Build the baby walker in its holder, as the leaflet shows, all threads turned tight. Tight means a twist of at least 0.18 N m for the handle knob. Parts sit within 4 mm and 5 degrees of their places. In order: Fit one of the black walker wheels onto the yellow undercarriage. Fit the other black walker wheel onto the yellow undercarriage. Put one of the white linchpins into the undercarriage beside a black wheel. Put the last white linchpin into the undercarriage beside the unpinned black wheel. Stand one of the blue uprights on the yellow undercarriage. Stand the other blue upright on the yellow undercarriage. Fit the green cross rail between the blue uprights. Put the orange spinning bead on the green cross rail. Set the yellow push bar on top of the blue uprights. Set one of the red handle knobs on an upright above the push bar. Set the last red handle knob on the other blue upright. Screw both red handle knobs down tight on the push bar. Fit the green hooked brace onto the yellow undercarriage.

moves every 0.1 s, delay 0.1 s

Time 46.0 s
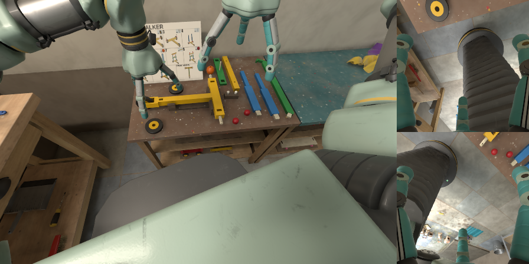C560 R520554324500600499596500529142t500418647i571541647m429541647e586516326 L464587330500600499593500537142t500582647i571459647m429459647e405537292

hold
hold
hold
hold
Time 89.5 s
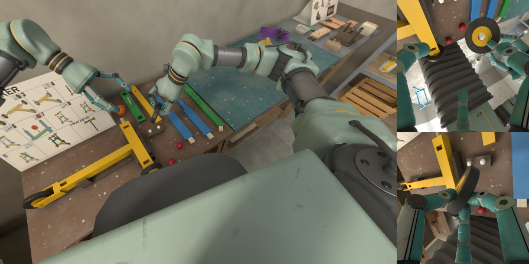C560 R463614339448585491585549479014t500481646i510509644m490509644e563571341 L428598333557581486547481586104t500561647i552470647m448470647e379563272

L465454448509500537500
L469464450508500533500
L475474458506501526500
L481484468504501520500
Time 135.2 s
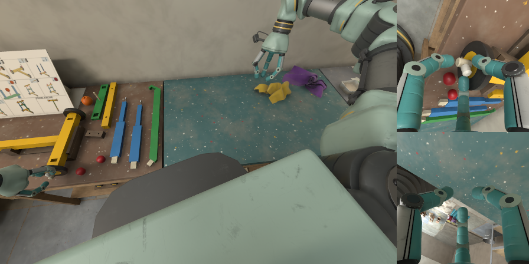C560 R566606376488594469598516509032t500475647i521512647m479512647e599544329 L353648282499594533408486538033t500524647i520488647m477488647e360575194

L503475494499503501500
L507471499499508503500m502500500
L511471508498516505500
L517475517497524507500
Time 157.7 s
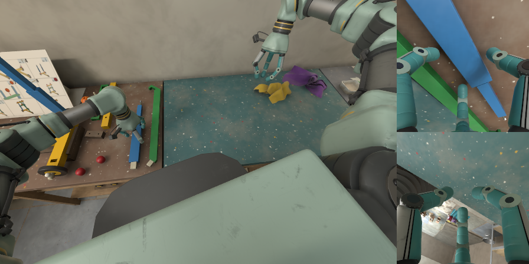C560 R566606375488594469598516509032t500475647i521512647m479512647e599544328 L426659336500600499401500488076t500546647i540477646m461477647e390583277

hold
L500502499
hold
hold
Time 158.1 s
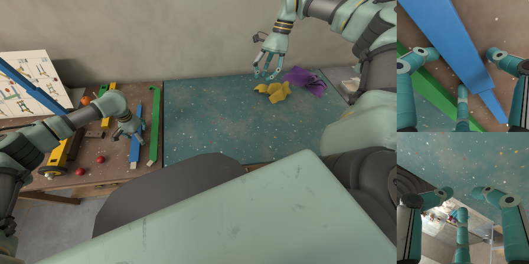C560 R566606375488594469598516509032t500475647i521512647m479512647e599544328 L426662335500600500401500488076t500546647i540477646m461477647e390585277

hold
hold
hold
L499499498
L498499498
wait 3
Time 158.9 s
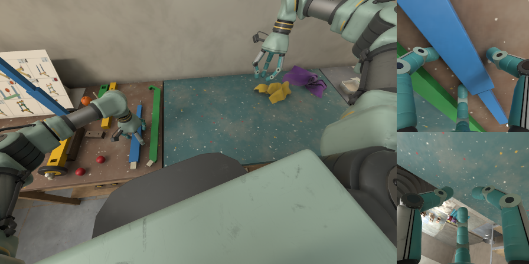C560 R566606375488594469598516509032t500475647i521512647m479512647e599544328 L426662336500600500401500488076t500546647i540477646m461477647e390585277

Lt500496500i496502500m504503500
Lt500488500i490506500m510507500
Lt500488500i490506500m510506500
Lt500488500i490506500m511506500
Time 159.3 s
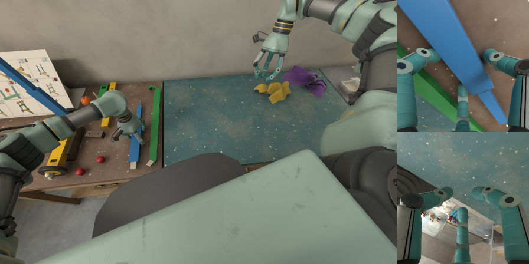C560 R566606375488594469598516509032t500475647i521512647m479512647e599544328 L426662336500600500401500488063t500539647i535480647m466480647e390585277

Lt500498499i498501499m503502499
Lt500495498i495504498m505504498
Lt500491497i492507497m508507497
Lt500490497m507507497
L500497499t500488497i492507498m508508497
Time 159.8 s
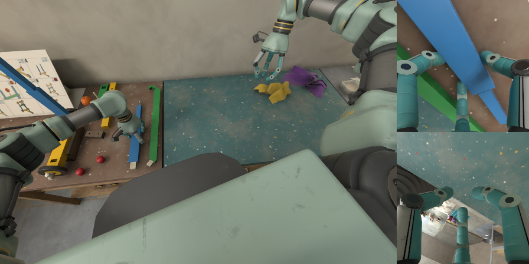C560 R566606375488594469598516509032t500475647i521512647m479512647e599544328 L426662335500600500401500488053t500536647i529482646m472482646e390585277

L500494499i494507498m506508498
L500489499t500489497i495507498m505508498
L499482499i497508498
L499477499
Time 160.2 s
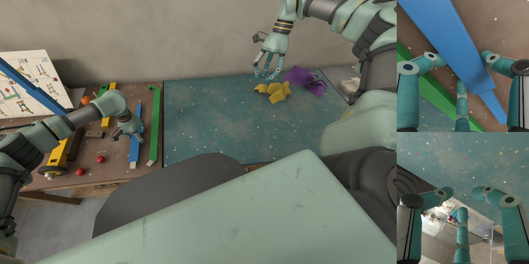C560 R566606375488594469598516509032t500475647i521512647m479512647e599544328 L426661336501600500401500488050t500536647i526483646m474483646e390584277

L499476499m504509497
L500479499
Li497508498m503509498
hold
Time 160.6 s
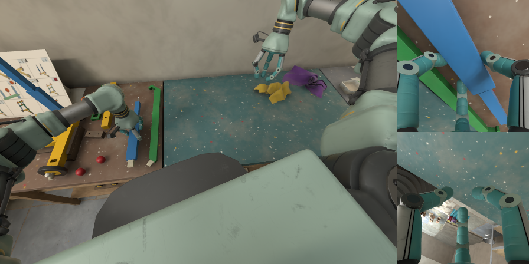C560 R566606375488594469598516509032t500475647i521512647m479512647e599544328 L426655336500600500401500488050t500536647i527483646m474483646e388580277

L499497498i493505497m508506497
hold
hold
Li496506499m504507498
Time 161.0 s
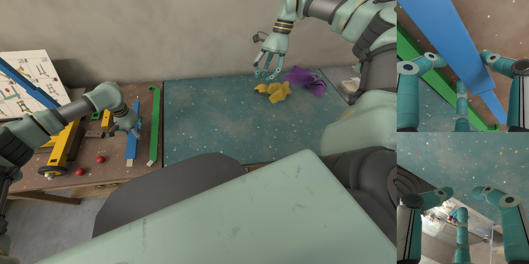C560 R566606375488594469598516509032t500475647i521512647m479512647e599544328 L426654336500600500401500488048t500536647i524483645m476483645e388579277

R498495497501501499500 L500495501501501500500
R496490495501504498500 L501490505502501499500i498507499m502507499
R491480491502508497500 L503480512503502498500
R486469486503513495500 L506469519505502496500
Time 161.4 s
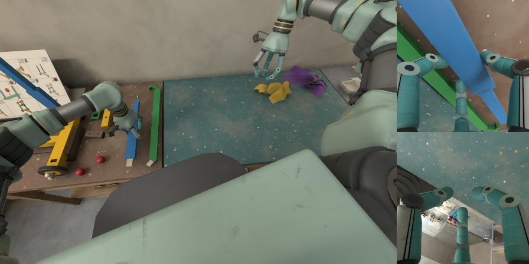C560 R565605375488595469599515508032t500475647i521512647m479512647e600544327 L426653336501600500401501489046t500536647i523483645m478483645e388579277

R479456480505519493500 L510457527508504494500i499508498m501508498
R473444475507524490500 L515446533512505492500
R468436471508529489500 L522439535517508489500
R465431468509531489500 L529435534521509488500
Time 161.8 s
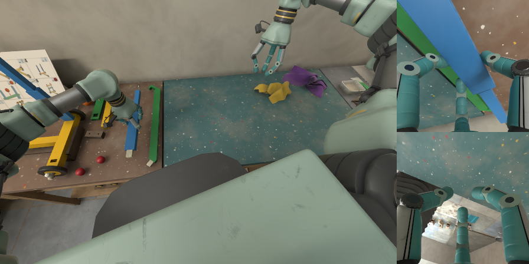C560 R560594370490597476599508491032t500475647i521512647m479512647e603540324 L429642344506600507401507492046t500537647i523484645m477484645e388574279

R464430467510533490500 L537436529525511486500
R464431466510533491500 L545437524528511486500i500507499m500508499
R466436468509531493500 L553442517530512486500
R470444472508527494500 L561446509531512487500
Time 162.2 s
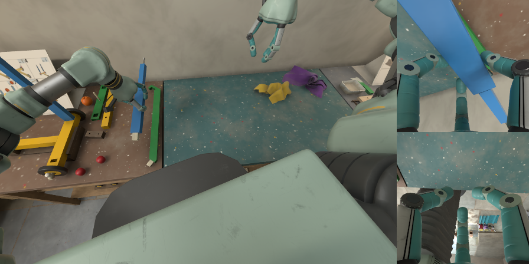C560 R549572361495599489591500458032t500475647i520512647m479512647e603531322 L440622356522593530402521507046t500537647i524484644m477484645e387571279

R476455477507522496500 L566452501532512488500
R482466483505516497500 L571457494533511489500
R489478488503510498500 L573463487533511490500
R494488493501505499500 L576469481534511491500i501508500m499508499
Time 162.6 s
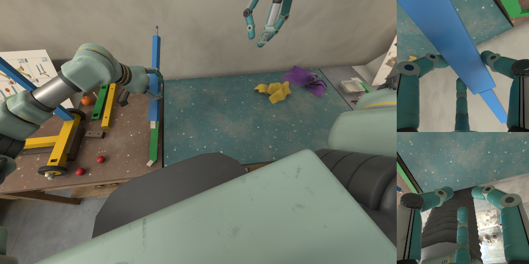C560 R541557354499600499576500435032t500475647i520512647m479512647e599522322 L461605359539574555408527528046t500537647i524484645m477484645e388576279

L576475474534510492500
L576481468535510492500
L573487461535508493500
R499498498 L568494455535508493500
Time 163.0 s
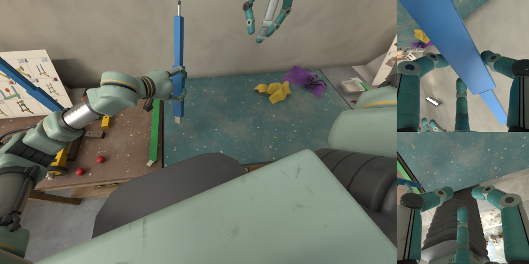C560 R539554353500600500573500432032t500475647i520512647m479512647e598520322 L486596353552546572415521548046t500537647i524484645m477484645e396591279

L559500452532506494500
L548504453529505494500
L536505459524503496500
L524505467518502497500
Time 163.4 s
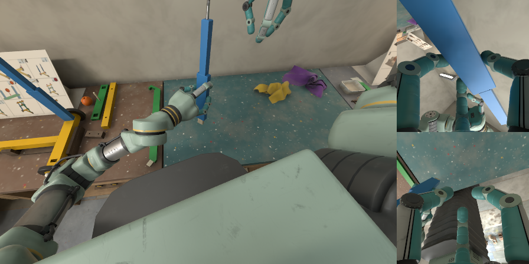C560 R539554353500600500573500432032t500475647i520512647m479512647e597520322 L506595339560515579420507560046t500537647i524484645m477484645e411615270

L514504478512502498500
R499499499 L506502487
hold
L500499498
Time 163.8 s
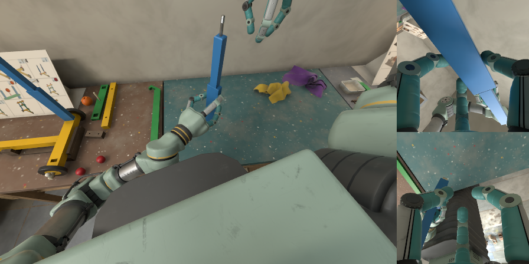C560 R539554353500600500573500432032t500475647i520512647m479512647e597520323 L513596331562500578422499562046t500537647i524484645m477484645e416625261

hold
hold
hold
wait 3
B501502504
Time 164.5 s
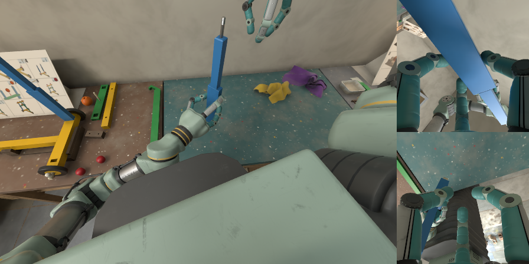C560 R539554353500600500573500432032t500475647i520512647m479512647e597520322 L513597331562500578422499562046t500537647i524484645m477484645e416625261

B505510515
B510521532
R494498498 B514532549
B517540562
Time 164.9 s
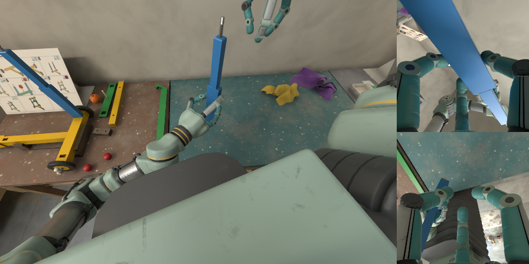C560 R538554353499600500573501432032t500475647i520512647m479512647e597520321 L511596331562500578422499562046t500537647i524484645m477484645e415625262

B520546571
B521549574
B520548573
Lt500487497m498508500 B518544566
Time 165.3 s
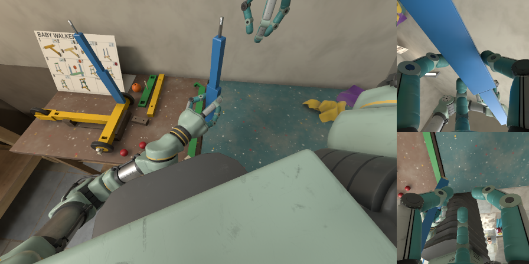C560 R539554352500600499573499432032t500475647i520512647m479512647e602520319 L512597330562500578422500562046t500537647i524484645m477484645e420625262

B515536556
B512526541
B507515524
B505507512
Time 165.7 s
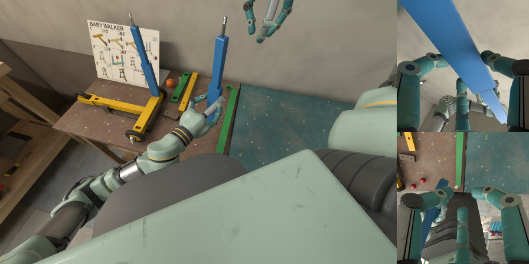C560 R540554352501600500573499432032t500475647i520512647m479512647e602520321 L514596330562499578422500562047t500537647i524484645m477484645e420625262

B508508516
B517515531
B526524549
R486499502 B533531562
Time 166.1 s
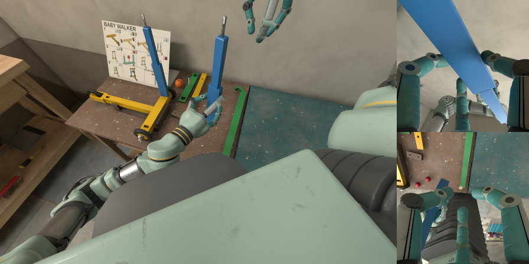C559 R539554353499600500573501432032t500475647i520512647m479512647e597520321 L512596331562500578422498562047t500537647i524484645m477484645e415625263

B538536571
B539538574
B538537572
B533533564
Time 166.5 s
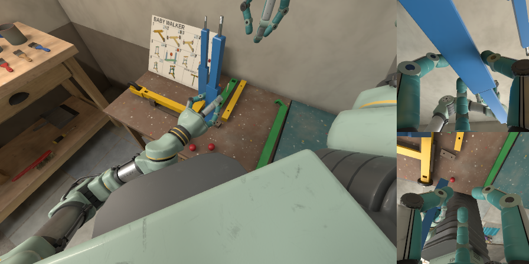C560 R539554352501600499573499432032t500475647i520512647m479512647e602520318 L512597330562500578422500562047t500537647i524484645m477484645e420624260

L505497494 B528527553
B520519538
B511510521
hold
